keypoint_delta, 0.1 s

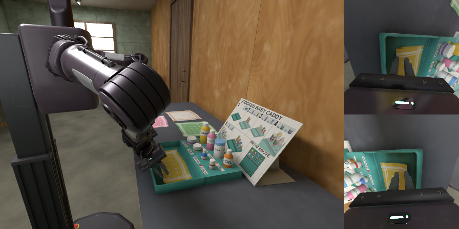R -29 452 593, 50 85 14, -82 52 -23, 14. L -78 453 783, 50 85 14, 82 -52 23, 14. Base. Camera 493, 0 32 95, 100 -1 0

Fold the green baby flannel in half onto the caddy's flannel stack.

R495490498500500501500500501 L495491498500500501500500501 B500500500
